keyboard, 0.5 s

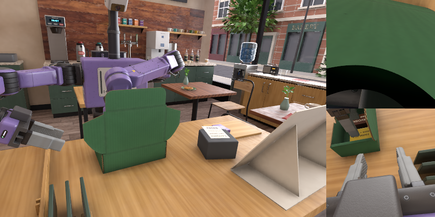R -262 247 451, 76 50 41, 48 0 -88, 52. L -138 329 612, 0 100 -1, -88 0 -47, 66. Base. Camera 401, 2 31 95, 100 -5 0

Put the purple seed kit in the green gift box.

L> d107 r36 w63 e1
